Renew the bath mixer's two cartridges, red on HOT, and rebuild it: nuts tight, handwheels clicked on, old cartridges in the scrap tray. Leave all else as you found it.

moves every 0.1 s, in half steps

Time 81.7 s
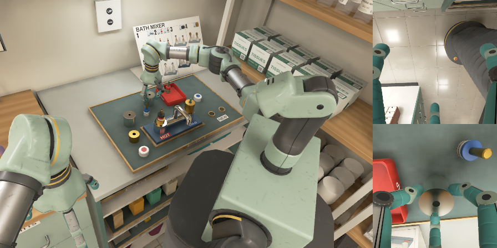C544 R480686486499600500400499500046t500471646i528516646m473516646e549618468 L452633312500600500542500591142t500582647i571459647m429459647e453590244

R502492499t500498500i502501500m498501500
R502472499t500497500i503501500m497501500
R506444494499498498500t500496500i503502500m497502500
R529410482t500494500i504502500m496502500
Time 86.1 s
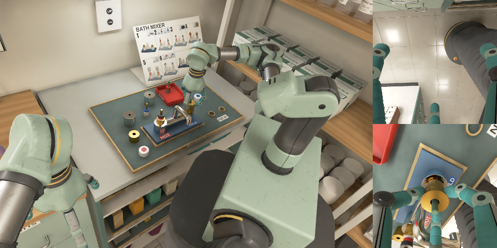C544 R525670461500600500564500423034t500475645i522512645m479514645e594611471 L452633312500600500542500591142t500582647i571459647m429459647e453590244

R499494498501330502500
R499494498500330500500
R499494498500330500500
R499494498500330500500
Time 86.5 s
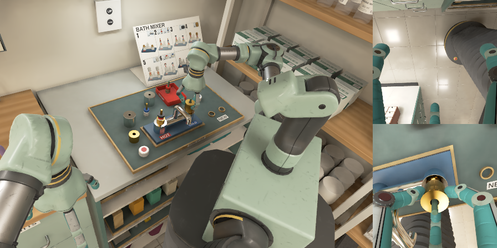C544 R525670461500600500600500498034t500475645i522513645m479514645e594610471 L452633312500600500542500591142t500582647i571459647m429459647e453590244

R499494498501330502500t500534479i460475465m539474466e497490499
R499494498499330503500
R499494498501330502500
R498494497500330500500
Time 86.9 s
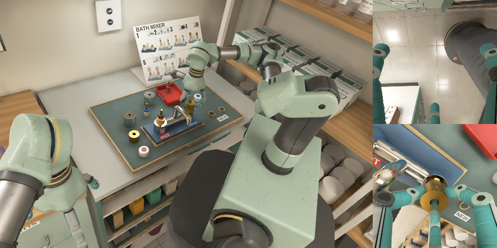C544 R525670461500600500566500575034t500474645i521513645m478513645e595609471 L452633312500600500542500591142t500582647i571459647m429459647e453590244

R498494497500330500500
R498494497500330500500e496486500
R500494496500330500500
R500494496500330500500
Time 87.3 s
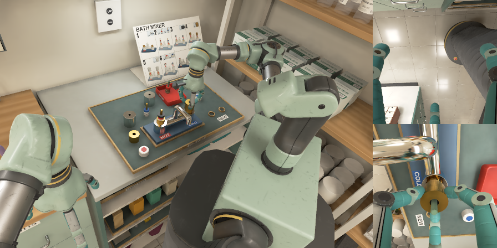C544 R525670461500600500485500599034t500474645i521513645m478513645e594608471 L452633312500600500542500591142t500582647i571459647m429459647e453590244

R500494496500330500500
R501494497500338500500
R501494497500378500500
hold
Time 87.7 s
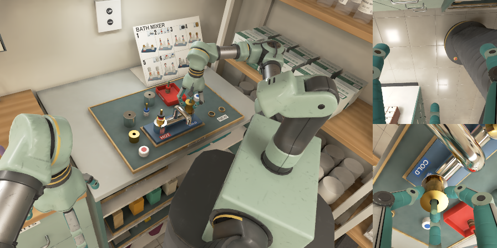C544 R525670461500600500420500561034t500474645i521513645m478513645e594607471 L452633312500600500542500591142t500582647i571459647m429459647e453590244

hold
hold
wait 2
Rt500528485i468479476m532480477
R501494497500502500500t500510496i488492494m512492494
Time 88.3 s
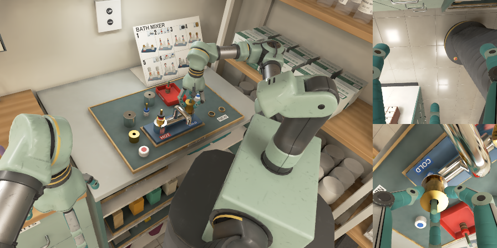C544 R524670461500600500416500554035t500474645i521513645m478513645e594607471 L452633312500600500542500591142t500582647i571459647m429459647e453590244

Rt500499500i501500500m500500501
R501494497500510500500t500498500i501501500m499501500
R503496498500548500500t500498500i502501500m498501500
R503496498500596500500i501501500
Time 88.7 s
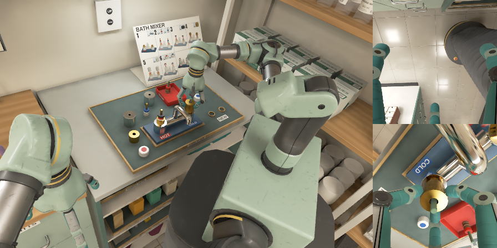C544 R524669461500600500422500562041t500470645i524514646m476515646e594607471 L452633312500600500542500591142t500582647i571459647m429459647e453590244

R504498500500636500500t500499500e503502501
R503498498500660500500
R503498498500668500500t500501500
R503498498500672500500
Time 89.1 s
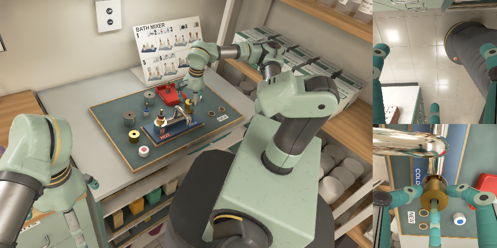C544 R525670461500600500489500599042t500470645i524514646m475514645e595608471 L452633312500600500542500591142t500582647i571459647m429459647e453590244

R503498498500674500500t500500501i502501500m498501500
R502498499500674500500t500499500
R501496497500674500500i502501500e498500501
R501496497500674500500t500499500i502501501m499501501
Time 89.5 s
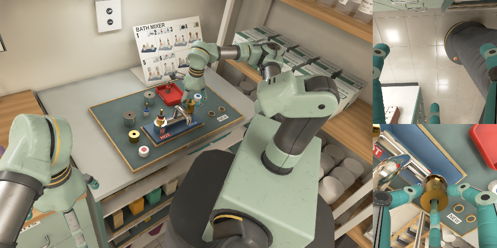C544 R525670461500600500570500571045t500470646i526515646m474515645e595609471 L452633312500600500542500591142t500582647i571459647m429459647e453590244

R501496497500674500500t500498501m499501501
R501496497500674500500i502501501m498501501
R502498499500674500500
R503498498500674500500t500499500
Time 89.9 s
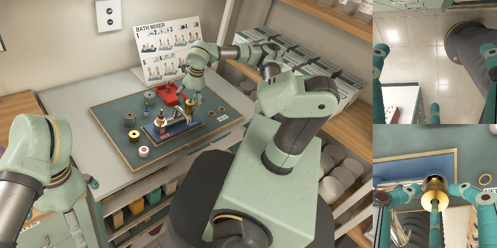C544 R525669461500600500600500501048t500468647i528516647m472516646e595610471 L452633312500600500542500591142t500582647i571459647m429459647e453590244

R503498498500672500500
R503498496500672500500e496500500
R501496497500672500500
R501496497500674500500
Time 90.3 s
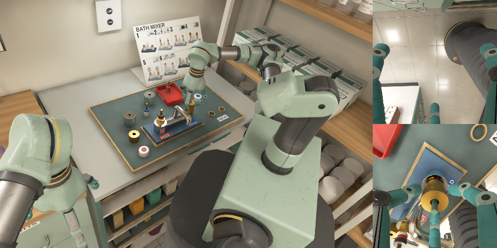C544 R525670461500600500555500416049t500467646i528516647m472516646e595611471 L452633312500600500542500591142t500582647i571459647m429459647e453590244

R501496497500674500500
R502498499499674498500
R502498499499674498500
R502498499500674500500
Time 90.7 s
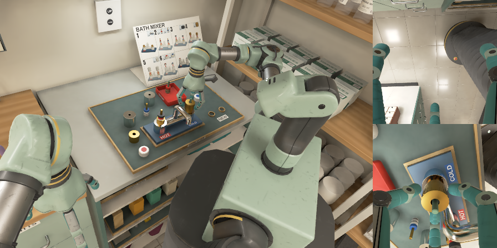C544 R525670461500600500469500405049t500467646i528516647m472516646e595611471 L452633312500600500542500591142t500582647i571459647m429459647e453590244

R501498497500674500500
R501496497500666500500e496500500
R501496497500624500500
R502496499500576500500
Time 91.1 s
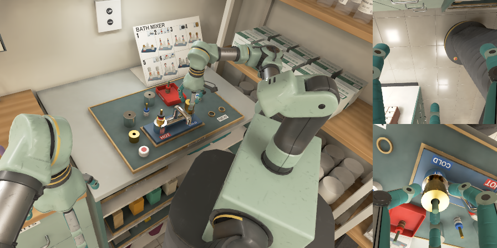C544 R525669461500600500411500455049t500467646i528516647m472516646e595612471 L452633312500600500542500591142t500582647i571459647m429459647e453590244

hold
hold
hold
hold
R501498497500498500500t500504500i496497500m503498500
